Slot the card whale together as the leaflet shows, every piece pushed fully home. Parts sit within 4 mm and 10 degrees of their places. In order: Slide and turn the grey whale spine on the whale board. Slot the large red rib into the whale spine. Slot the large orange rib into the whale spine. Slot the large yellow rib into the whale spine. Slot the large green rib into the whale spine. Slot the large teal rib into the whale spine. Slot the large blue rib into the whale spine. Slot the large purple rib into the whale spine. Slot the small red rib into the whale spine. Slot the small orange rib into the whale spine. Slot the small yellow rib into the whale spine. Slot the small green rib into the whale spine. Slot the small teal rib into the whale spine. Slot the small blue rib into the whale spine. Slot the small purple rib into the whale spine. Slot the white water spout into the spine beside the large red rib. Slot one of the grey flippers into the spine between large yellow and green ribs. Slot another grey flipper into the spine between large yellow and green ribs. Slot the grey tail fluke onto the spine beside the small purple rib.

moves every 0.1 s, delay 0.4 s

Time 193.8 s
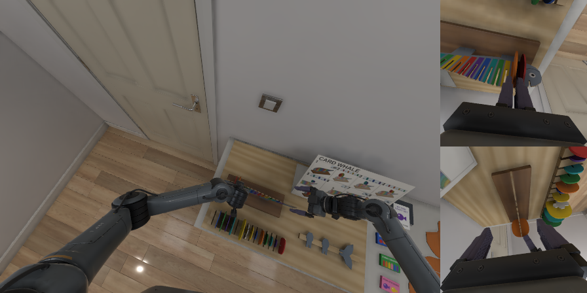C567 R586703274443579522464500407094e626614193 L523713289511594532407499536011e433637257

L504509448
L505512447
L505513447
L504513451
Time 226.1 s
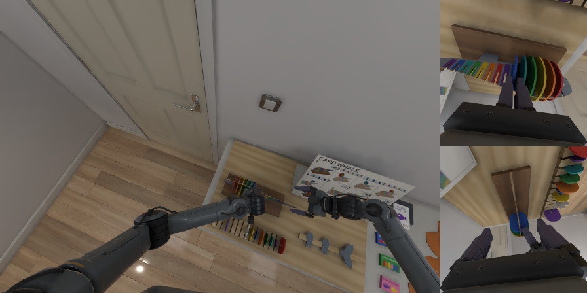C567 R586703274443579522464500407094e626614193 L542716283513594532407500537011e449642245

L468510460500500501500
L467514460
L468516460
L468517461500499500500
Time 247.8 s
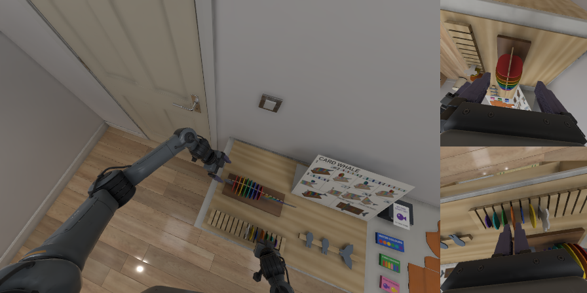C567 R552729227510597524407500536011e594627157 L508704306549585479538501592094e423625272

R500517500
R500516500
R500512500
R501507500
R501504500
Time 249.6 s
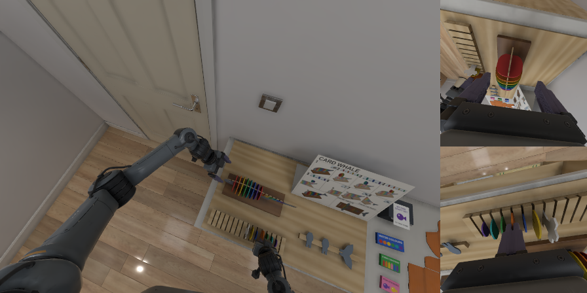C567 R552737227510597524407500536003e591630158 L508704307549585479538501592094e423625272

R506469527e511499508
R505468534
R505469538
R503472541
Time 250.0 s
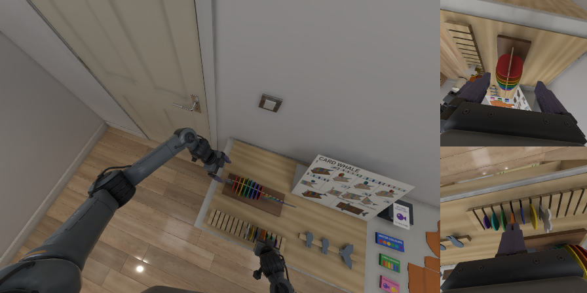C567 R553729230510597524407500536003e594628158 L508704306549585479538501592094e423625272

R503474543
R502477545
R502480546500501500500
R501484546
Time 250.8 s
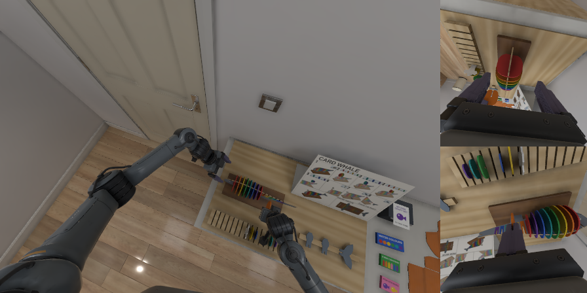C567 R556705265510597524407500537003e585639172 L508704306549585479538501592094e423625272

hold
R500500500
hold
hold
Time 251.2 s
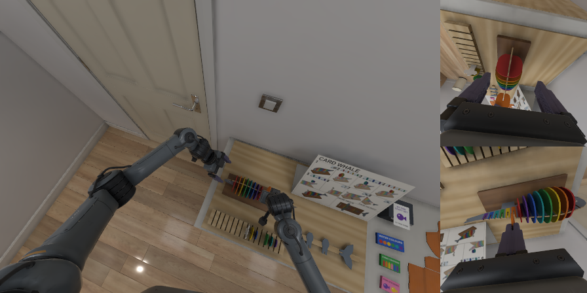C567 R557703278510597524407500537003e580643180 L508704306548585479538501592094e423625272

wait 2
R500505499
R501510499
R501516499
R500519500
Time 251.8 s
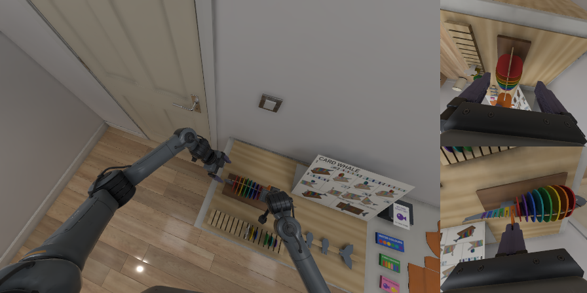C567 R557704278510597524407500537003e579643180 L508704306549585479538501592094e423625272

R500519500
R500517500
R500513500
R500510501
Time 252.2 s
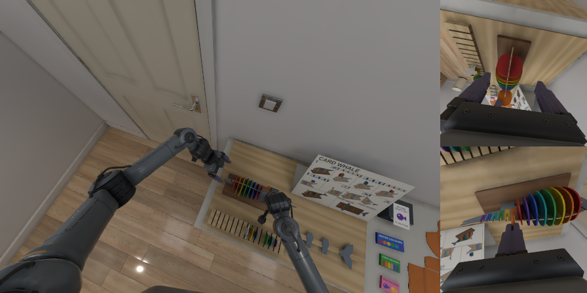C567 R557710278510597524407500537003e578643180 L508704306549585479538501592094e423625272

R500511500
R500512500
R500513500
R500513500
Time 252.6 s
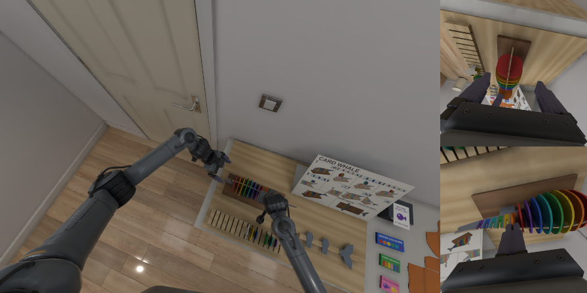C567 R557716278510597524407500537003e577644181 L508704306549585479538501592094e423625272

R500512500
R500510500
R500507500
R500505500500500500510
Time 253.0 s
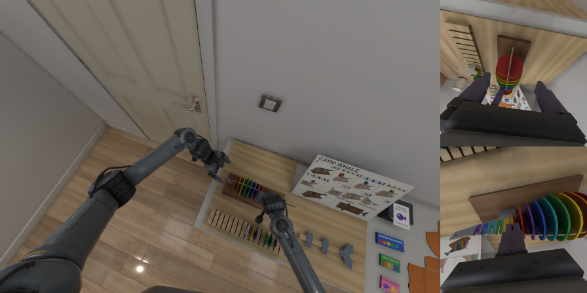C567 R557722278510597524407500537003e576644182 L508704306549585479538501592094e423625272

R500503500500500500508
hold
hold
hold
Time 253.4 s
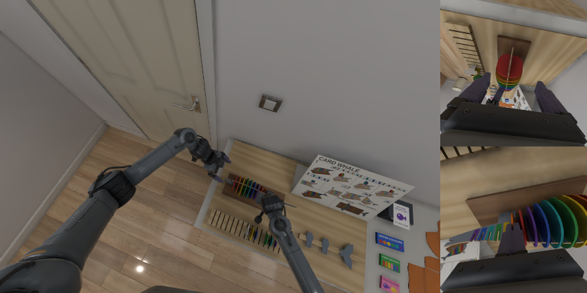C567 R557725278510597524407500537003e576645182 L508704306549585479538501592094e423625272

hold
hold
hold
R500491500
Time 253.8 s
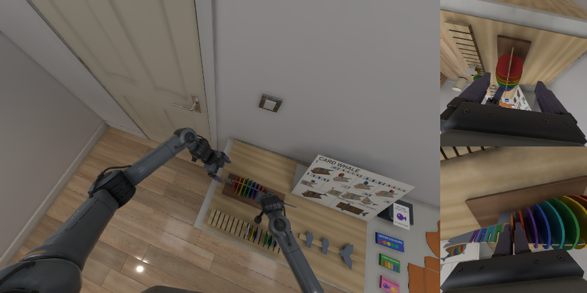C567 R557726278510597524407500537011e576645183 L508704306549585479538501592094e423625272

R500481499
R499478496
R497479491
R492486479
R488495466
R485504456e527486482
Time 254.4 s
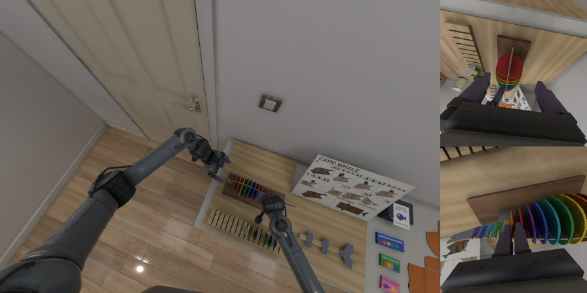C567 R557722278510597524407500537011e576644181 L508704307549585479538501592094e423625272

R483510453500499500500e528485486
R483513453
R482515453
R483517454
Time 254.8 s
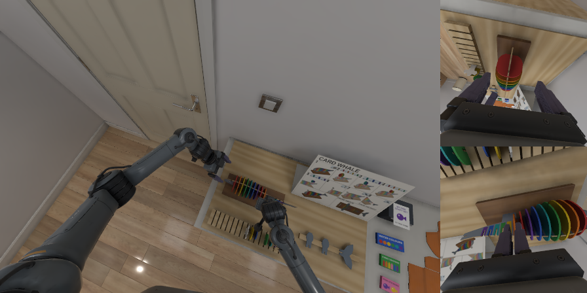C567 R553716266510597524407500537011e586639173 L508704306549585479538501592094e423625272

R484517457
R488514465
R491509476
R495505488
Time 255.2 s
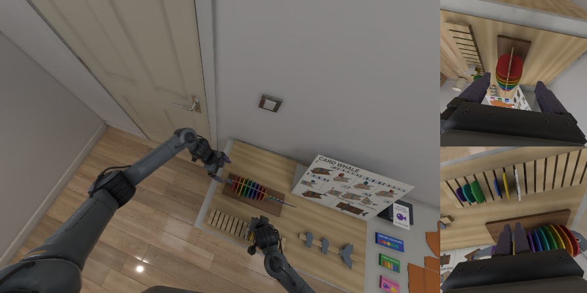C567 R545722245510597524407500536011e593635169 L508704307549585479538501592094e423625272

hold
hold
hold
hold
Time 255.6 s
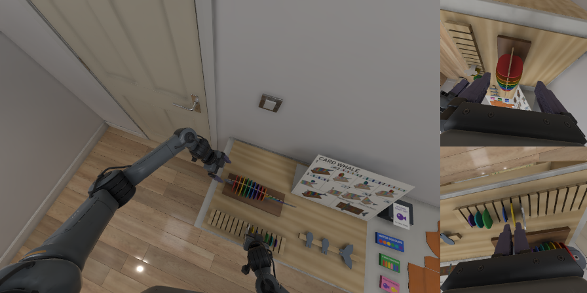C567 R540727232510597524407500536011e591634166 L508704306549585479538501592094e424625272

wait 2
R500509501
R500519501
R500524500
R500524500
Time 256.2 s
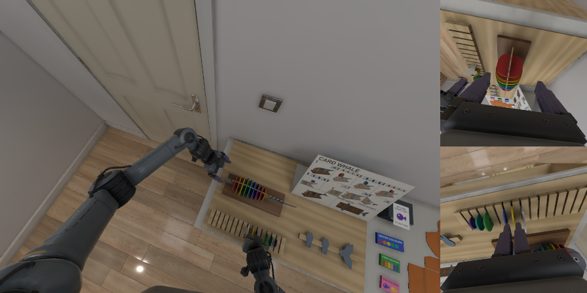C567 R540727232510597524407500536011e591634166 L508704306549585479538501592094e423625272

R500518500
R500510500
R501505500
hold
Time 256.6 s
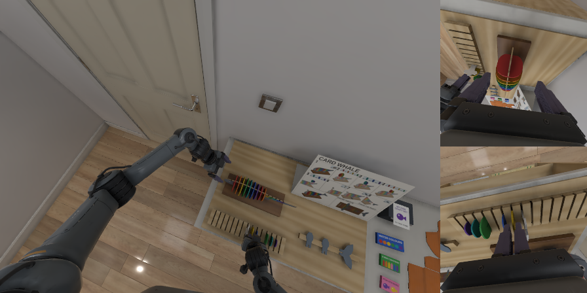C567 R540737232510597524407500536011e587636167 L508704306548585479538501592094e423625272

hold
R499499500500499500489
hold
R500500500500500500500
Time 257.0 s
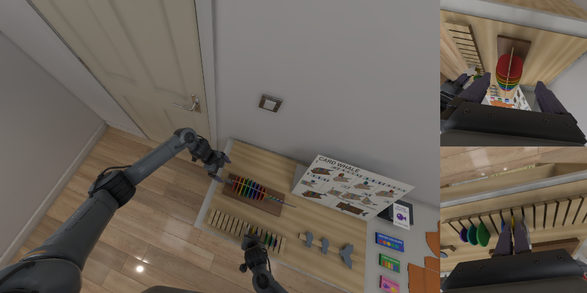C567 R540740232510597524407500536011e586637167 L508704307549585479538501592094e423625272

hold
hold
hold
hold
hold
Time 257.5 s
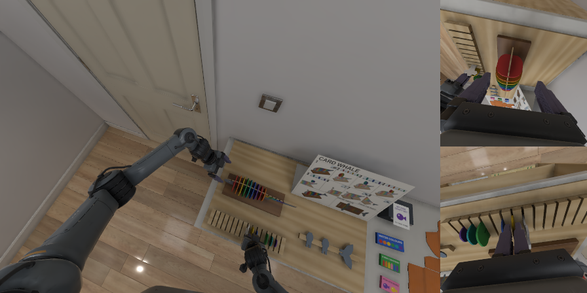C567 R540740232509597524406500535003e586637167 L508704306549585479538501592094e423625272

R500492500
R500484500e510496500
R502483503
R504483508
R507477516
R510471524
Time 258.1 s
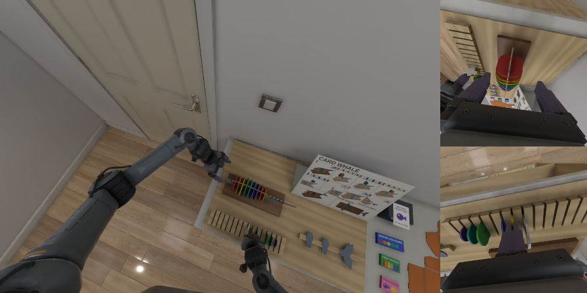C567 R540737232509597524407500536003e588636167 L508704306549585479538501592094e423625272

R514469531
R515469534
R517472535500501500500
R518475537
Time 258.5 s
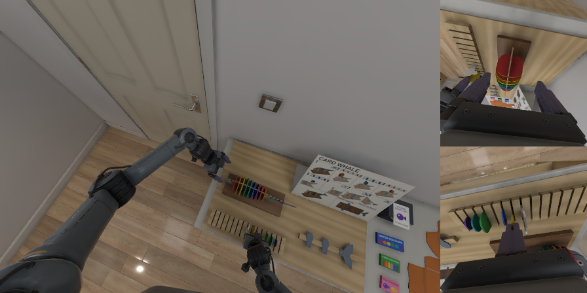C567 R542728237509597524407500536003e593634168 L508704306549585479538501592094e423625272

R518477539
R519480540
R520485539
R519490537
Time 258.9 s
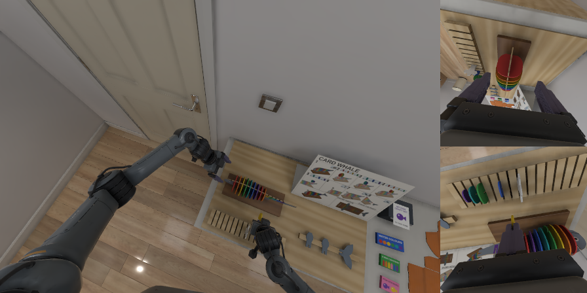C567 R550715252510597524407500536003e593635170 L508704307549585479538501592094e423625272

R515495528
R510500518
R504502508
R501501503
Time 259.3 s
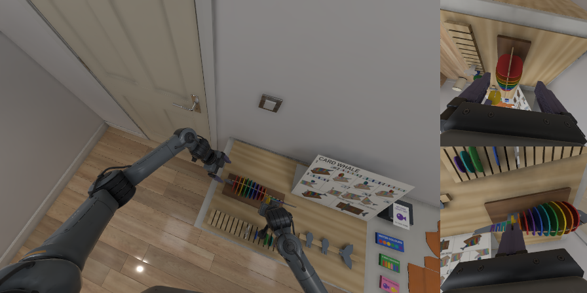C567 R558707269509597524407500536003e580641173 L508704306549585479538501592094e423625272

hold
hold
R499500500500501500500
hold
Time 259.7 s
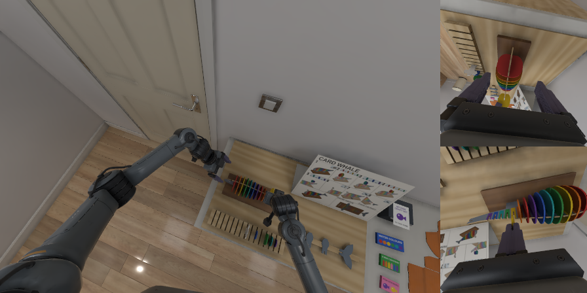C567 R561707276510597524407500536003e577643176 L508704307549585479538501592094e423625272

hold
hold
R500504499
R500509499
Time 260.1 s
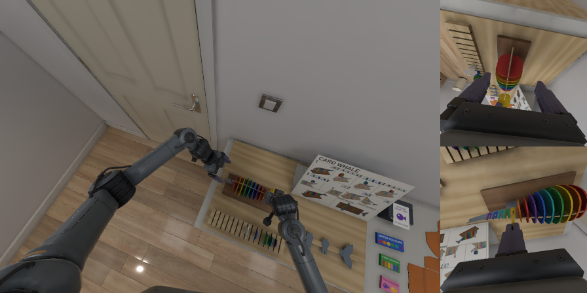C567 R561707276510597524407500537003e577643176 L508704306549585479538501592094e423625272

R499514500
R499518500500501500500
R500517500
R501515500
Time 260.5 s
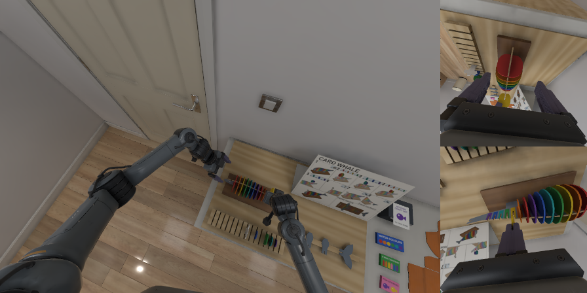C567 R562708276510597524407500537003e577643176 L508704307549585479538501592094e424625272

R500513500
R500511500
R500513500
R500517500
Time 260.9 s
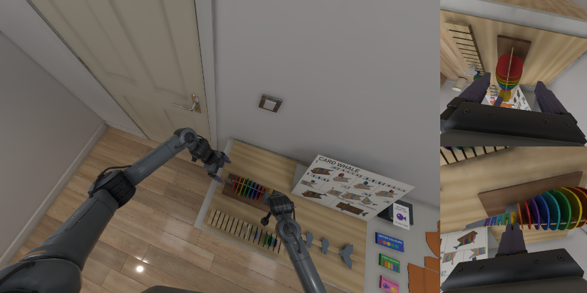C567 R561715276510597524407500538003e576643177 L508704306549585479538501592094e424625272

R500516500
R500513500
R500509500
R500506500500500500510
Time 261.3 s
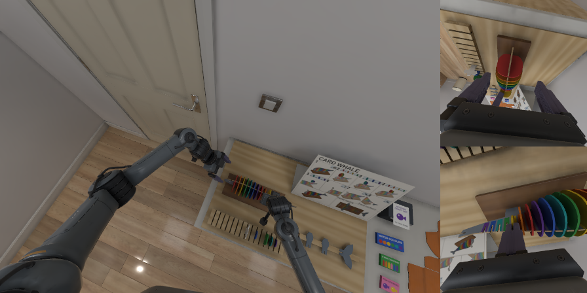C567 R561721276510597524407500538003e575644179 L508704306549585479538501592094e423625272

R500503500500500500508
hold
hold
R500502500
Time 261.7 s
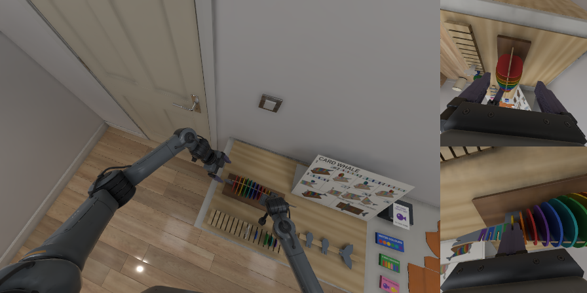C567 R561726276510597524407500538003e574644180 L508704306549585479538501592094e424625272

hold
hold
hold
R500491500
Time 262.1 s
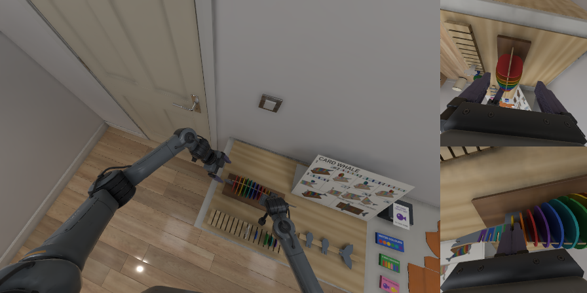C567 R561727276510597524407500538011e574644180 L508704307549585479538501592094e423625272

R500483500
R500479498
R499480493
R499486483500499500500
R499495472
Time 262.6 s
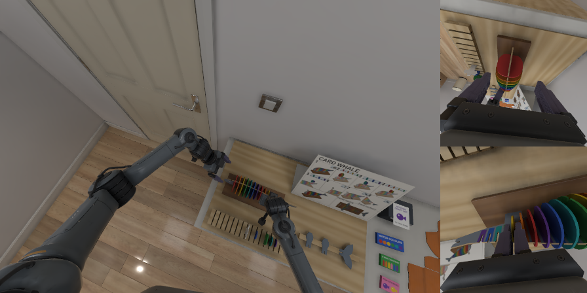C567 R561724276510597524407500538011e575644179 L508704306549585479538501592094e423625272

R498505462e515486472
R497511456e517483471
R498515454e515483472
R497517455500499500500
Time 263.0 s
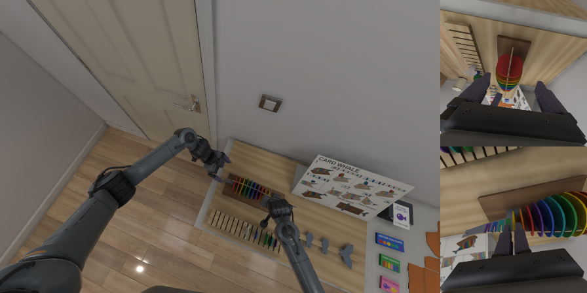C567 R561717271510597524407500537011e578641171 L508704307549585479538501592094e424625272

R497518456
R498519456
R498518456
R497517459
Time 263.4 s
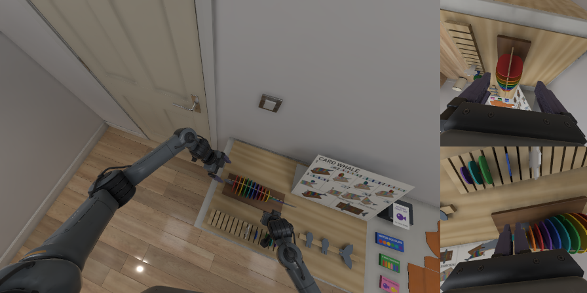C567 R560722252510597524407500537011e585634159 L508704306549585479538501592094e423625272

R498512469
R499507480500499500500
R500503491
hold
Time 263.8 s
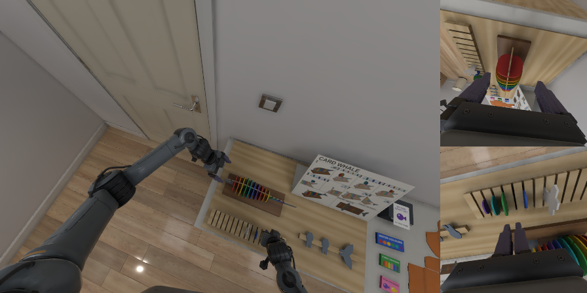C567 R559730232510597524407500536011e586627151 L508704306549585479538501592094e423625272

hold
hold
hold
hold
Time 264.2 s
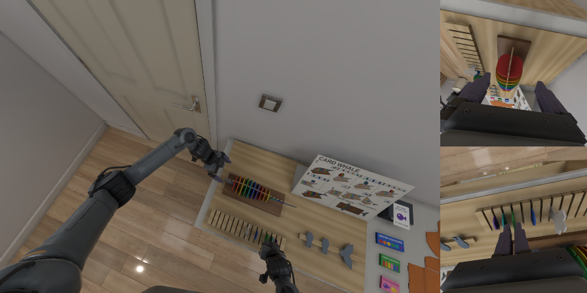C567 R558733225509597524406500535011e586625149 L508704306549585479538501592094e423625272

hold
R499507500
R499514500
R499516501
R500516500
R500512500
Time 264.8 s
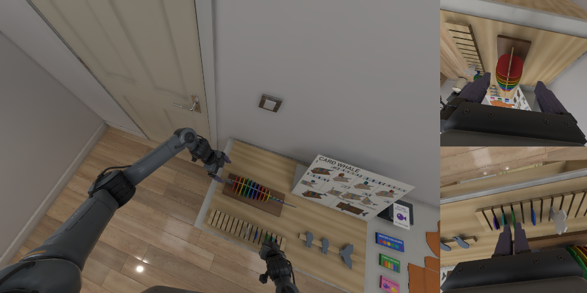C567 R558734225509597524406500535011e586626149 L508704306549585479538501592094e423625272

R500507500
R500503500
hold
R500500500
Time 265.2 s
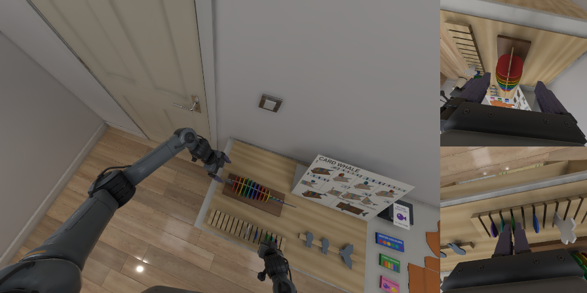C567 R558741225509597524407500535011e584629151 L508704306548585479538501592094e423625272

R500500500500500500489
hold
hold
hold
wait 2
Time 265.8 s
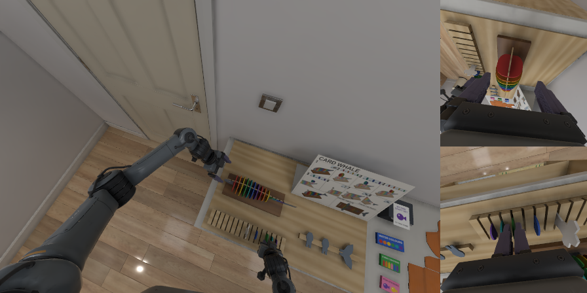C567 R558741225509597524406500535011e583629152 L508704306549585479538501592094e423625272

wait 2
R500492500
R500484500
R502482503
R503483508e509496499
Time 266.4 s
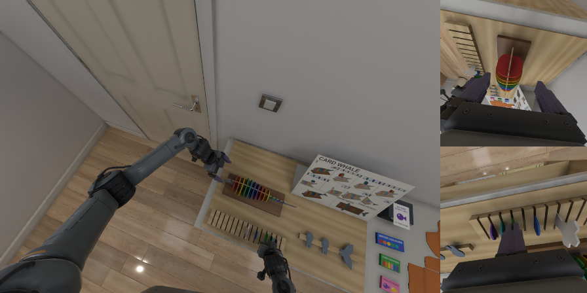C567 R558741225509597524406500535003e583629152 L508704306549585479538501592094e423625272

R505477517e510497502
R507471525500501500500e508499504
R507469533
R506470538
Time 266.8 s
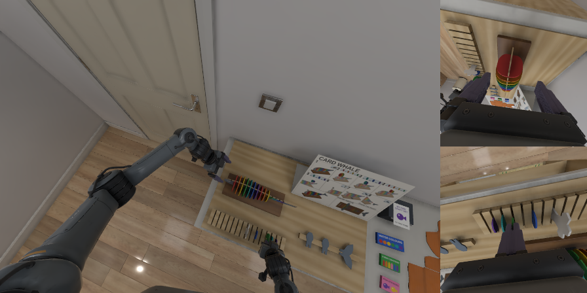C567 R559734227509597524406500535003e586626150 L508704306549585479538501592094e423625272

R506473540
R506476542
R506479544500501500500
R505481545
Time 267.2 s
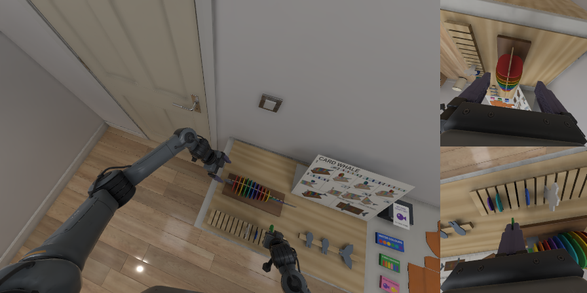C567 R562721240510597524407500536003e588628153 L508704306549585479538501592094e423625272

R505486544
R505491542
R503496532
R502500520500501500500
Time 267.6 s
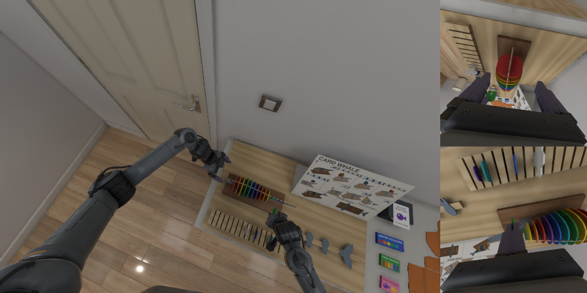C567 R564711260510597524407500537003e582635162 L508704307549585479538501592094e423625272

R501502509
hold
hold
hold
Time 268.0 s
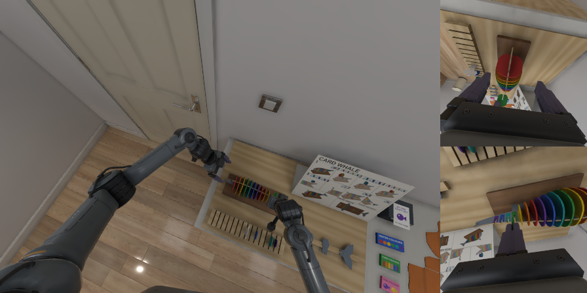C567 R566709274510597524407500538003e576642173 L508704307549585479538501592094e423625272

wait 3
R501504500500499500500
R501508500
R501512500
R500515500
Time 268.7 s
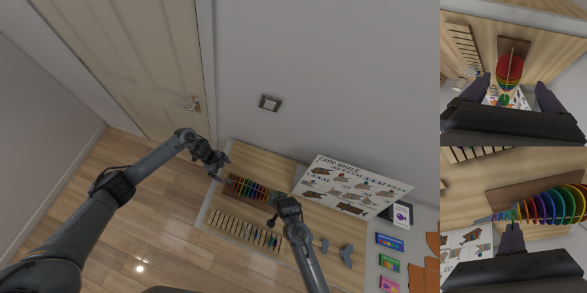C567 R566709274510597524407500538003e576642173 L508704306549585479538501592094e423625272

R500516500
R500515500
R500512500
R500510500
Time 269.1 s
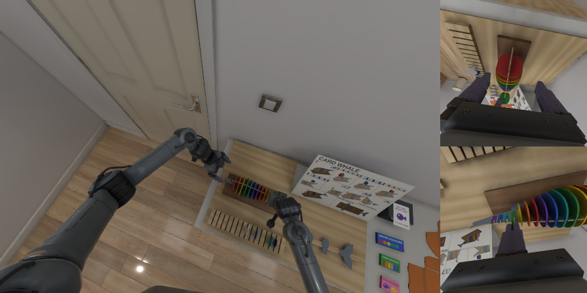C567 R566713275510597524407500537003e576642174 L508704307549585479538501592094e423625272

R500512500
R500515500
R500514500
R500512500
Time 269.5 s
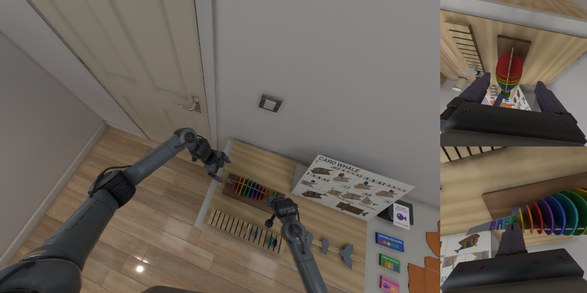C567 R566720274510597524407500537003e576643175 L508704306549585479538501592094e423625272

R500509500
R500506500500500500510
R500503500500500500508
hold
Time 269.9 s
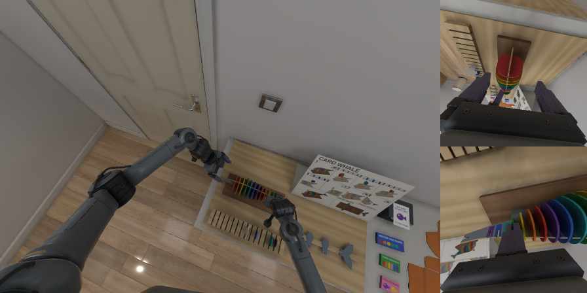C567 R566726274510597524407500537003e576643177 L508704306549585479538501592094e423625272

hold
hold
hold
hold
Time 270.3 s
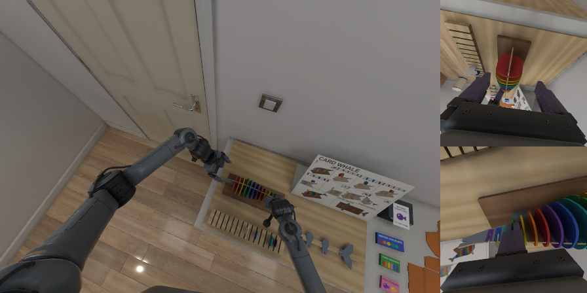C567 R566727274510597524407500537003e575643177 L508704306549585479538501592094e423625272

hold
R500491500
R500483499
R500479497
R500480494
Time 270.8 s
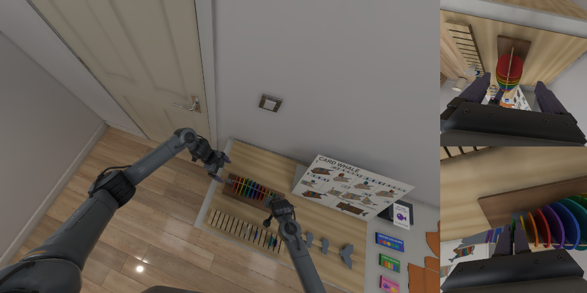C567 R566728274510597524407500537011e575643178 L508704306549585479538501592094e423625272

R500487484
R499496471500499500500e511488476
R498506460
R499512456
